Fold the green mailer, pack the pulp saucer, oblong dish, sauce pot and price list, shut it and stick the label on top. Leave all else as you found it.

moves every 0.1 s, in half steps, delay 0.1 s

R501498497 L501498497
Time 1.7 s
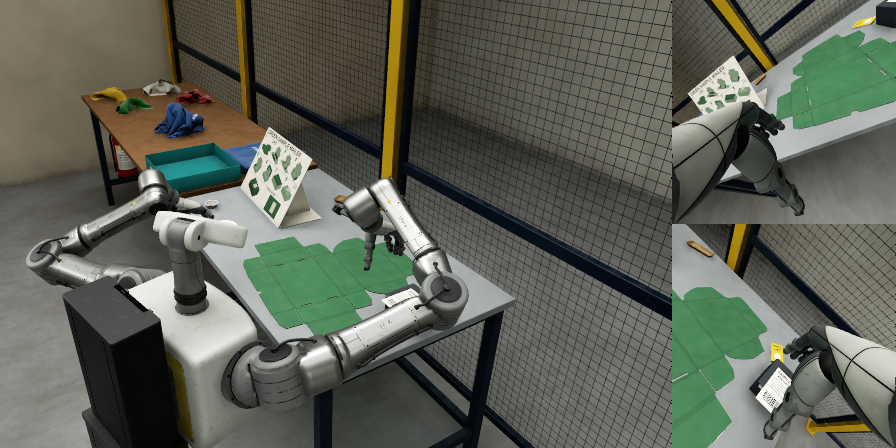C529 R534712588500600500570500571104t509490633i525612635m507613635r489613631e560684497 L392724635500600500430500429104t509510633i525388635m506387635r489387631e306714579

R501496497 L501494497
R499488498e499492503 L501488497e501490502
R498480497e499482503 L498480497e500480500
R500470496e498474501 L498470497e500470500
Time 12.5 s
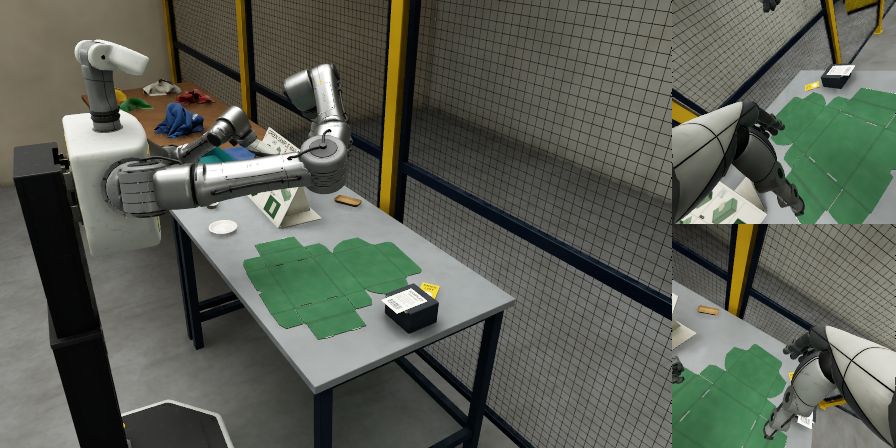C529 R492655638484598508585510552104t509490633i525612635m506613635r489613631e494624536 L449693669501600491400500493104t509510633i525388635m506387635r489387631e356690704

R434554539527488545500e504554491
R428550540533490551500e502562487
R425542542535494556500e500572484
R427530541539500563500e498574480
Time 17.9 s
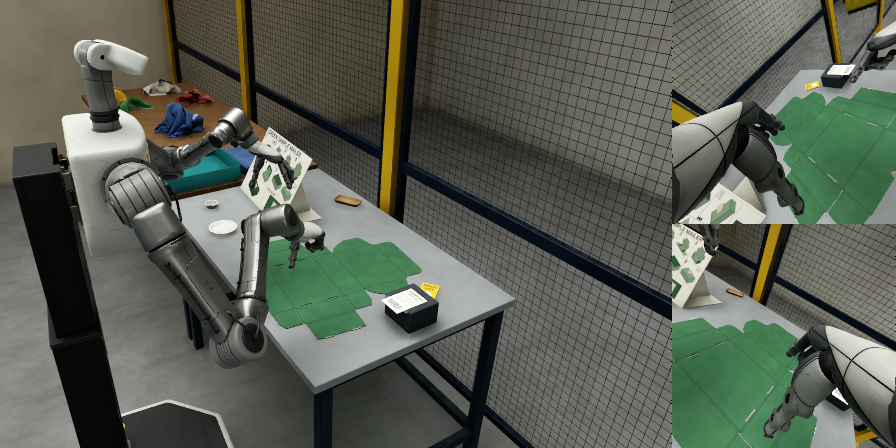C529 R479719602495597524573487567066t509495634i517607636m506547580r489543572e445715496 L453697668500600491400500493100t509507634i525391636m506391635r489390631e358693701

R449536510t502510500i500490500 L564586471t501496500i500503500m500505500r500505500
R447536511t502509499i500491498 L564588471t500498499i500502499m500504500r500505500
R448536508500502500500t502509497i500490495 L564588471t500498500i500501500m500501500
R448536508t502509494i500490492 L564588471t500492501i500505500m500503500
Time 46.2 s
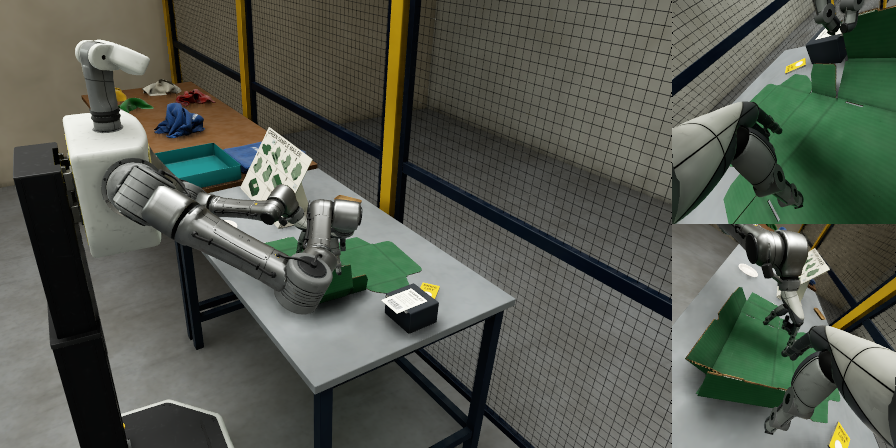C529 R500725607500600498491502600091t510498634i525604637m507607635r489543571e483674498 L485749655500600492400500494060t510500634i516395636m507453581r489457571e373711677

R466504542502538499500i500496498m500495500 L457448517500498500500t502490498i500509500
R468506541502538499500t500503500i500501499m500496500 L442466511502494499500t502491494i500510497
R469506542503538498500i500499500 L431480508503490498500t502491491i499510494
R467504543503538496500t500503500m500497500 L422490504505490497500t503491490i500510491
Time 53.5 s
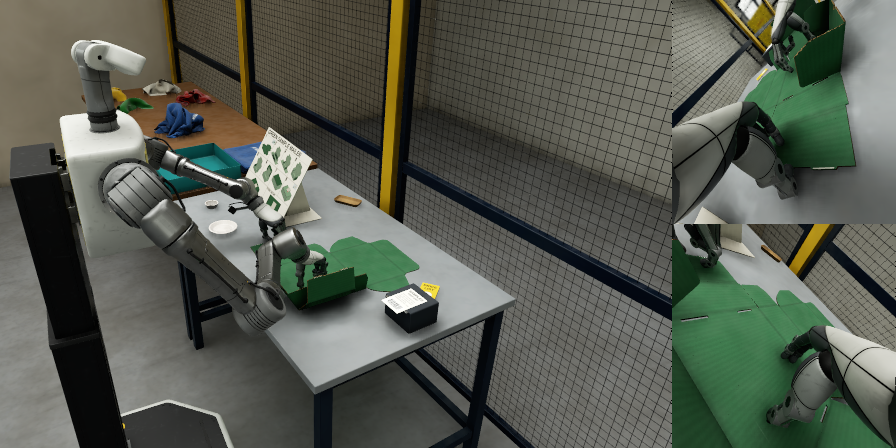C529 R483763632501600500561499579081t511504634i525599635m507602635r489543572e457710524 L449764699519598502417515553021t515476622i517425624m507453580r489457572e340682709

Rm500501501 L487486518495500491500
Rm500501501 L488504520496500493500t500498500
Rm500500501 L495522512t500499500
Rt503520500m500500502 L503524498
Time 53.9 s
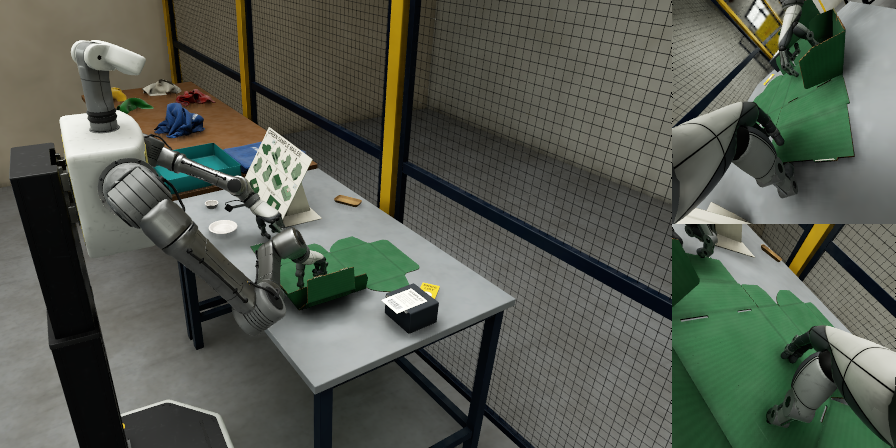C529 R483763632501600500562499579081t511504634i525599635m507602635r489543572e457710524 L447765702524597500418521553018t516473623i517425624m507453580r489457572e338682709

Rm500499502 L507514492
Rm500499502 L508506486t500501500
Rt503519500m500498501 L509506484
L508500486497500499500
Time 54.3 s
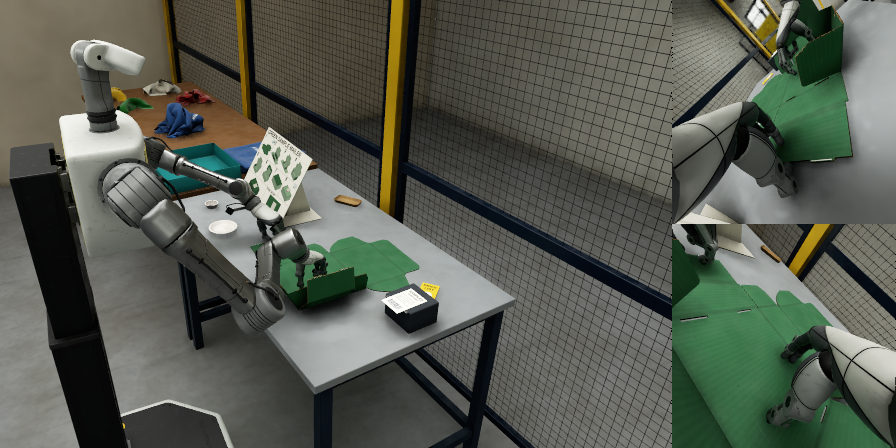C529 R483763632502600501562499579081t511503634i525599635m507602636r489543572e457710524 L448766700524597500417520553019t516474622i517425624m507453580r489457572e339683709

Rm500497501 L504492491495500496500
L503482494496500493500
Rt503520501m500497502 L503472494495500491500
L504466491495500491500t500497500
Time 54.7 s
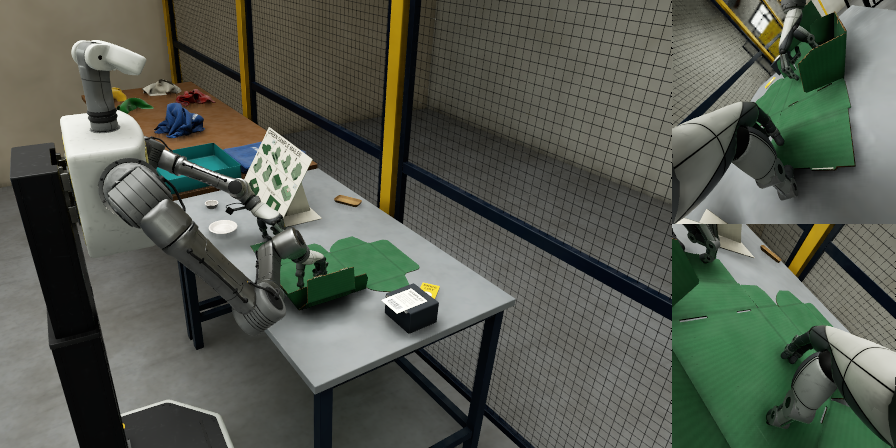C529 R483763632502600501562499579081t511503634i525599635m507601635r489543572e457710524 L449762699528596497418525552021t515476623i517425624m507453580r489457572e338682709

Rm500496502 L507462484492500490500t500498500
L510462481493500492500t500497499i500501500
Rm501496501 L511468475t501491498i501506498m500500498r500500498
Rt501511501i500499500m500499500 L513476470t502485496i502511496m500500496r500500497
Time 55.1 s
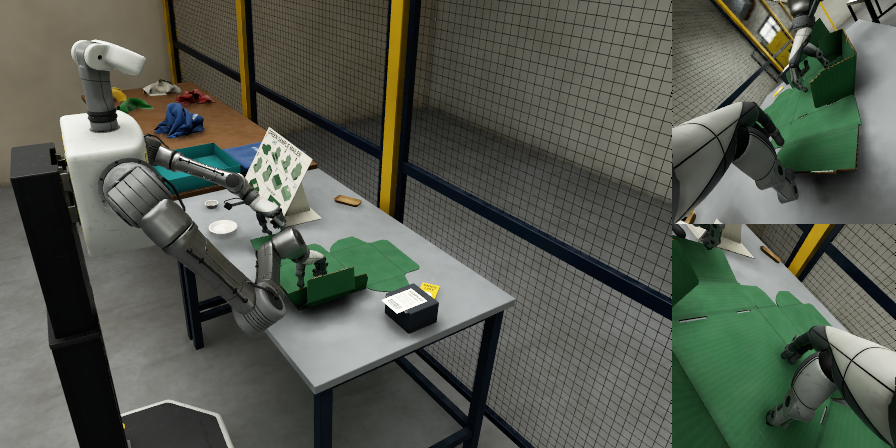C529 R483763632502600501562498579082t511502634i525599635m507600636r489543572e457710524 L450754696533594494420531551023t515479623i518427623m507453580r489457571e335680710

Rt500508501i500497501m500497500r500500498 L517482465t502477494i503516493r500500497e505496502
Rt500509501i500496501r500500497 L518488463499502503500t502480496i502511496m500500497r500500497e513502499
Rt500508500m500497500r500500497 L522498461501504506500t501480496i501508497m500500497r500500497e521510497
Rt500510500i500497500r500500497 L525508463503508514500t499493500i499499501m500500497r500500497
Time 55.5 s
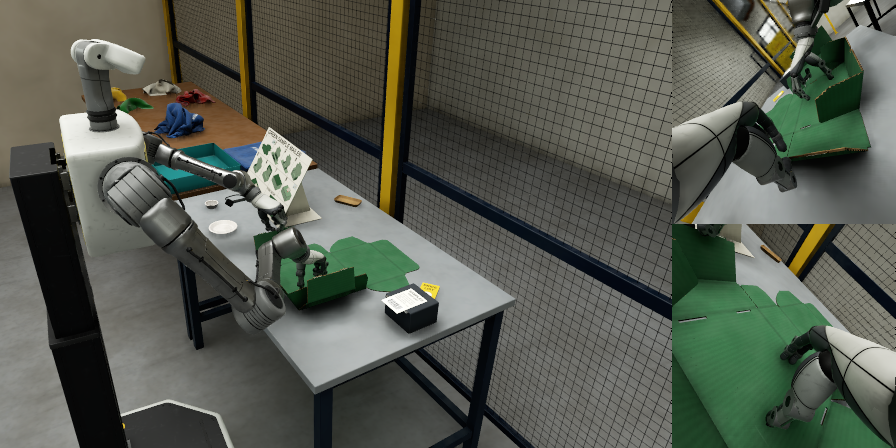C529 R483763632501600501562499579081t510501634i525597636m506599635r489543569e457710524 L453751690530595494420528553000t518461618i520442617m507453575r489456567e338680710

Rt500512500m500496500r500500497 L524504473507514521500t500491499i501506500m500500497r500500497
Rt501511501r500500497 L521504477510518526500t500490498i501507499m500500497r500499497
Rt500509501i500498500m500497500r500501497 L521506479512518530500t500488497i501508498m500500497r500499497
Rt500507501i500499500r500501497 L522506481513518532500t501485495i502510496m500499497
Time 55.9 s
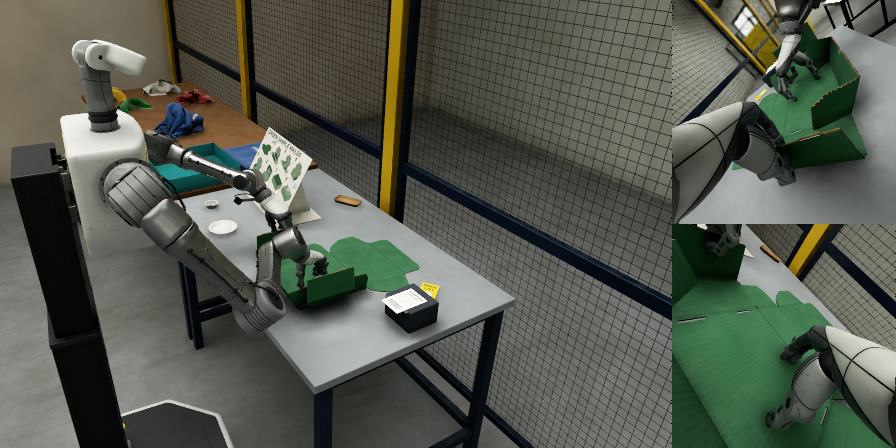C529 R483763632501600501562499579081t510501633i526597636m506599635r489544565e457710524 L456753685512599498423511563000t518461620i520444619m507453571r489456563e350678711

Rt500506501m500498501r500501499 L521504484514518529500t501483494i502510495r500499498
Rt500505501i500501500m500499501r500500501 L518502488512514525500t502481493i501511495m500499499
Rr500500503 L517500493511510519500t502480492i499511494r500498499
Rt500504500 L511500496506506510500t502479491i499512493m500500499r500499499
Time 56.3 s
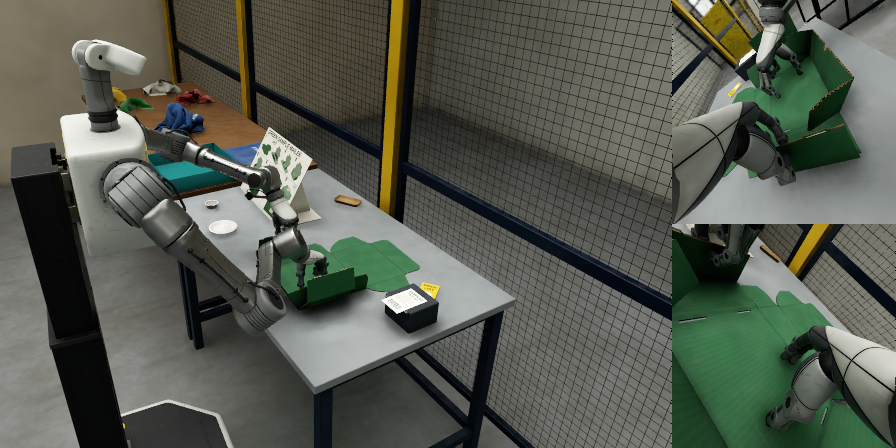C529 R483763632501600501562499579081t510501634i525598635m506599635r489544565e457710524 L458754683495600507430491571000t518460622i522446620m507452568r489454561e363676711

Rr500500503 Lt503479490i501513492
Lt503479490
Rt500503501m501499501r500499502 Lt503479490
Rr500499502 Lt503479490
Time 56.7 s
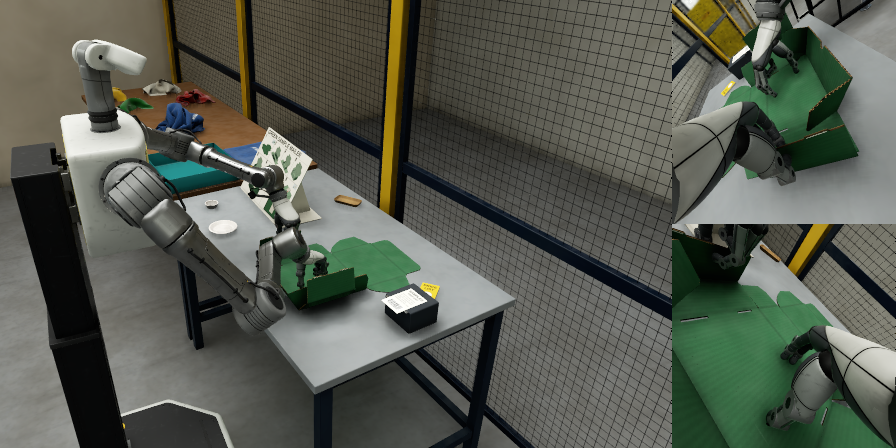C529 R483763632501600501562499579082t511501633i525598635m506600635r489544568e457710524 L459754683493599508432490572000t518461622i520446621m507452568r489454560e364676711

L510486497501500502500t503479490
L517468498502502503500t503479490
L522452490505502504500t503478490
L526444477505500504500t503478490
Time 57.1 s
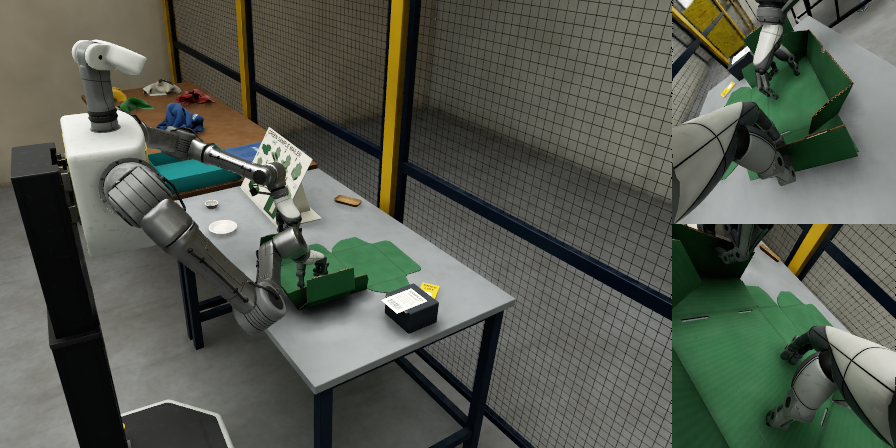C529 R484763632501600500562499578081t511502634i525598635m505600635r489543570e457710524 L460749682491599510433487573000t518461622i520446621m507452568r489454560e367673711

L531444460505498504500t503478490
L537446443t503478490
L545456429t503478490
Rt500503500 L549472420
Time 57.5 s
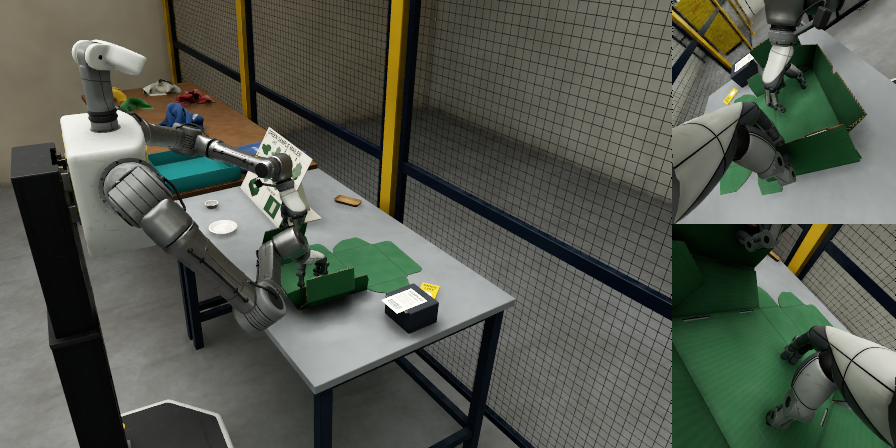C529 R484763632501600500562499578081t511502634i525598635m506600635r489543570e457710524 L466738671489599512433483573000t518461622i520445622m507452568r489454560e375671710

L549490423
Rr500500499 L545504432
L539514446t503478490
L534520458t503479491
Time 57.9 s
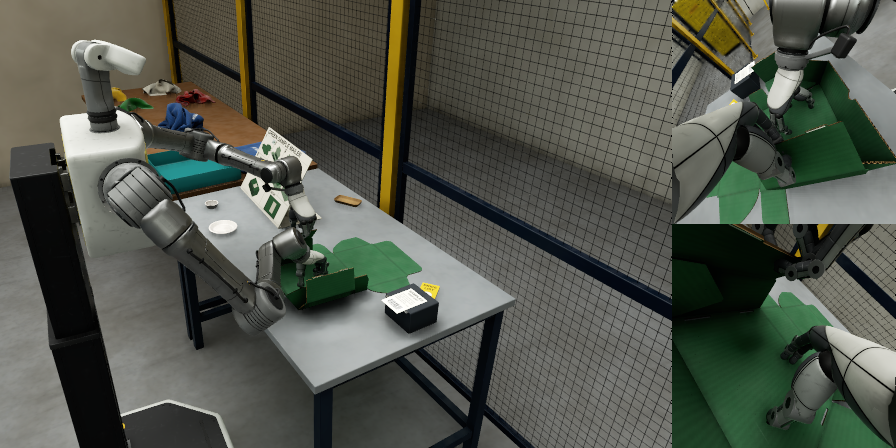C529 R483763632502600501562499578081t511503633i525598635m506601635r489543569e457710524 L474737656488599512434483573000t518462621i520443623m507452568r489454560e385675704

Rt500501501r500500501 L523518476t502489497i502508495
L515510490t500499501i500501500
Lt500500501i500500499
hold
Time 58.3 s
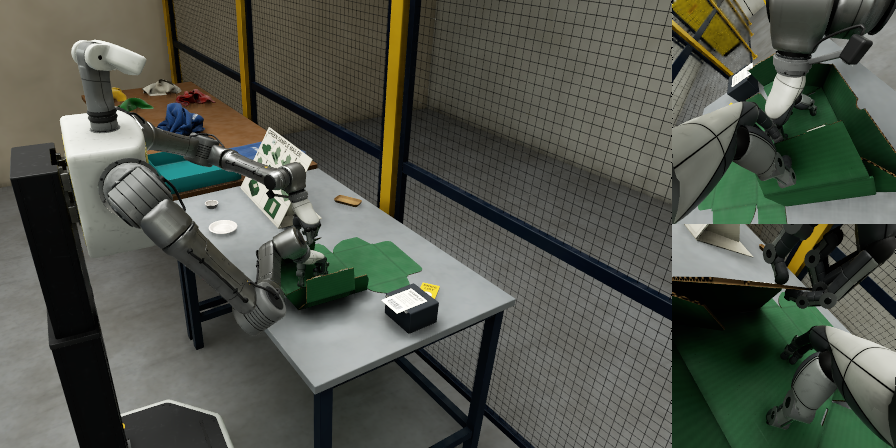C529 R484763632501600500562499578081t511502634i525598635m506600635r489543570e457710524 L476740653488599512433483573002t517464622i519440625m507452568r489454560e388677701

Lt500499500i500501498
L504498503t500500499i500500499
Lt499504500i499496499m500500501r500500501
Lt499508500i499488499m500501506r500502505
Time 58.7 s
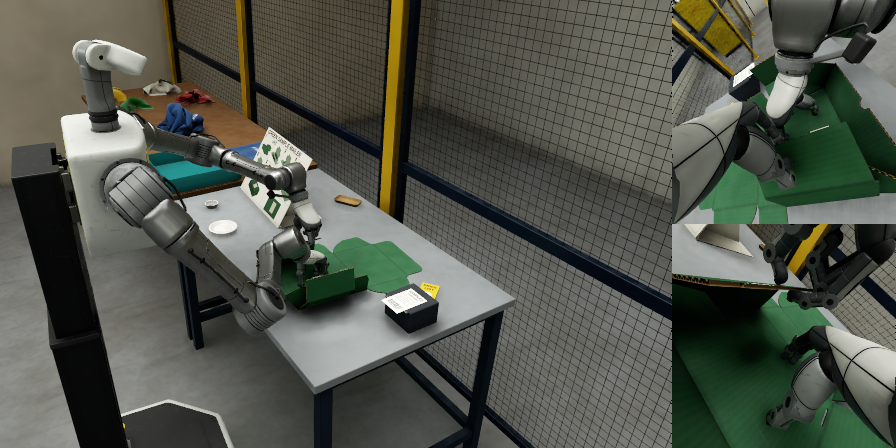C529 R484763632501600500562499578081t511502634i525598635m506600635r489543570e457710524 L477740653489599512433484573006t517467622i519439624m507452568r489454561e388677702

Lt498512500i498483498r500503507
Lt498511500i498489500m500500506r500502507
Lt498508500i499496501m500500506r500501505
Li500501501m500500506r500500504
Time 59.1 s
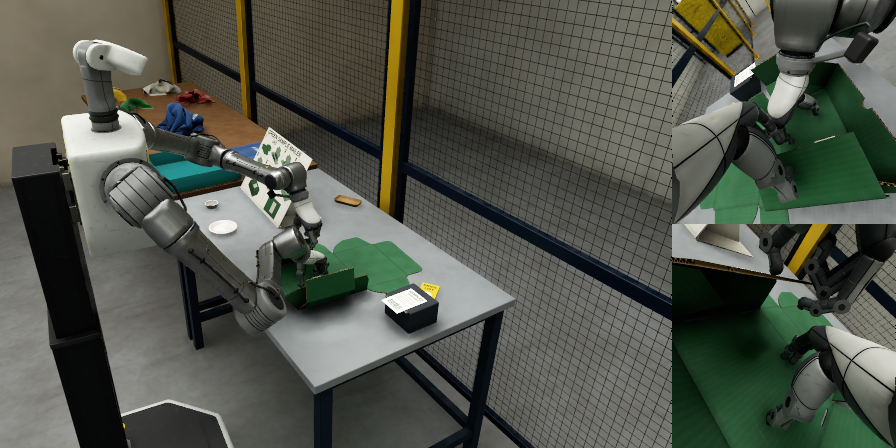C529 R484763632501600500562499578081t511502634i525598635m506600635r489543570e457710524 L477739653489599512433484572026t515480622i517424623m507453576r489457569e388677702

hold
Lt500499500
Lt500498500
Lt500497500
Lt501496500
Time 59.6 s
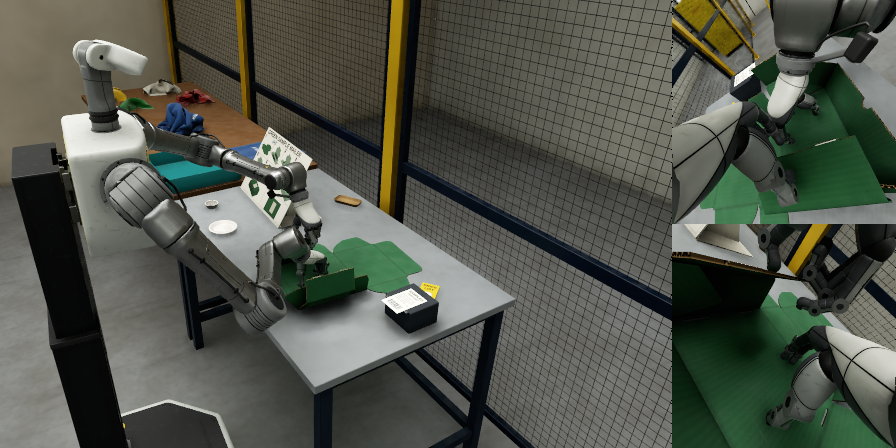C529 R484763632501600500562499578081t511502634i525598635m506600635r489543570e457710524 L477739653489599512433484572027t514482622i517425623m507453580r489457571e388677702

Lt501496500
Lt501496500
Lt501496500
hold
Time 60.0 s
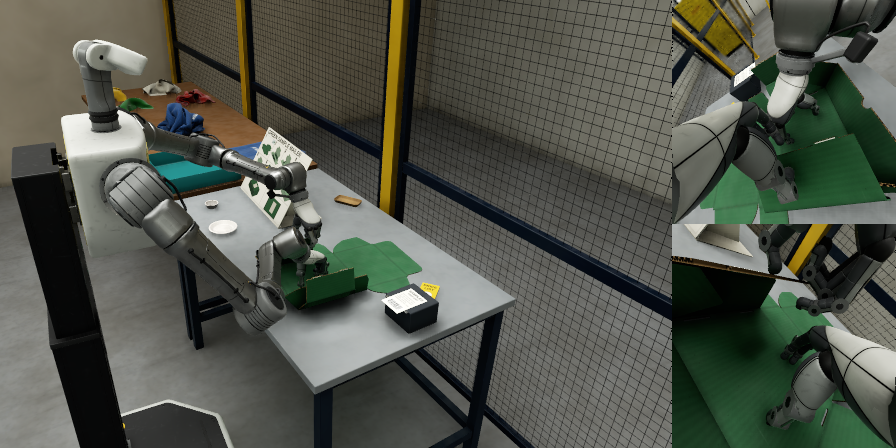C529 R484763632501600500562499578081t511502634i525598635m506600635r489543570e457710524 L477739653489599512433484572023t515478622i517425623m507453580r489457571e388677702

Lt501497500
hold
hold
L492492514
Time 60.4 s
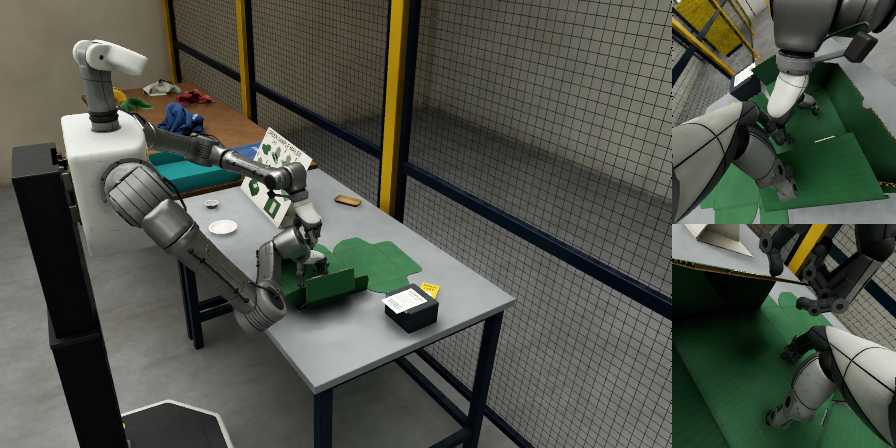C529 R484763632501600500562499578081t511502634i525598635m506600635r489543570e457710524 L477739653489599512433484572021t515476622i517425623m507453580r489457571e388677702

L479480537
L464474563499500498500
L455478580495500496500
L451492589491500491500t500501500
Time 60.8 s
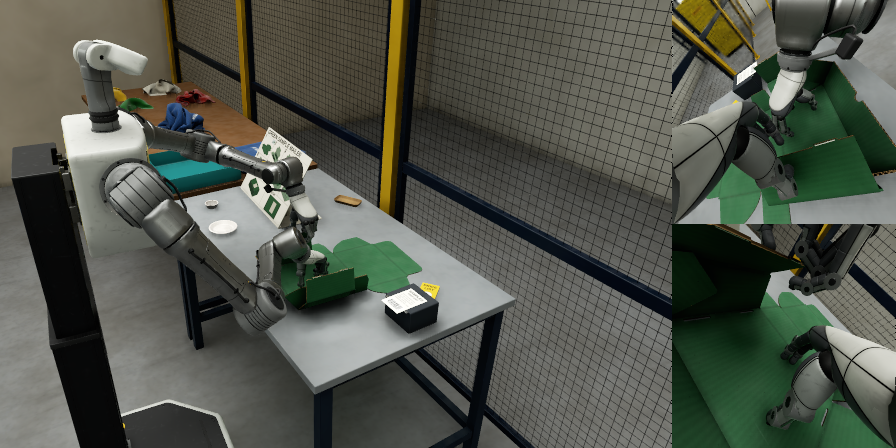C529 R484763632501600501562499578081t511502634i525598635m506600635r489543570e457710524 L472735663490599511433485572021t515475622i517425623m507453580r489457571e378672709

L449508590483500486500
L463484569484500488500e433474528
L483436532t500499500
L514430524500494496500
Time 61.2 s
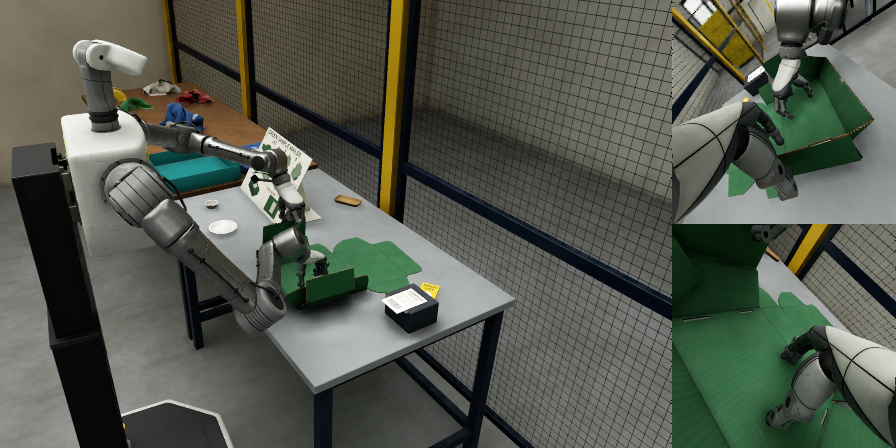C529 R484763632501600500562499578081t511502634i525598635m505600635r489543570e457710524 L463732679499600502432498573021t515476622i517425623m507453580r489457571e364666715

L540470547500484488500t500498500
L553504571499478482500t500498500
L554516577499476482500
L551524568499476482500
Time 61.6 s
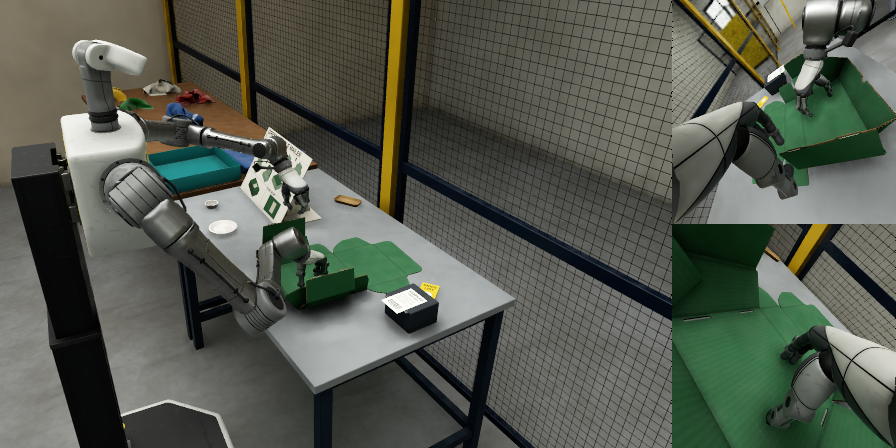C529 R484763632501600500562499578081t511502634i525598635m505600635r489543570e457710524 L471727690508600501424505565019t516474622i517425623m507453580r489457571e364667715

L547538552502478483500
Rt500503500 L538556532502486487500
L531572515
L523586501
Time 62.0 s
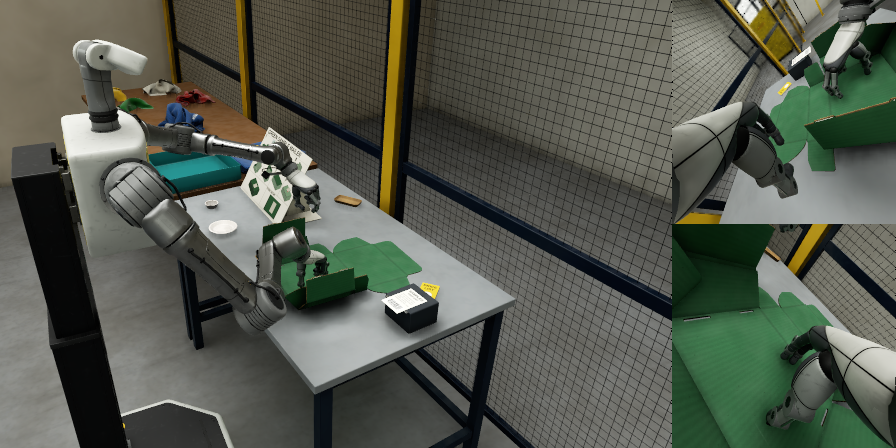C529 R484763632501600500562499578081t511502633i525598635m505600635r489543570e456710524 L481736700517599502417513555019t516474622i517425623m507453580r489457571e368674711

L520594491502498499500
L514598488
L510600490
Rt500502500 L505576493e527530471
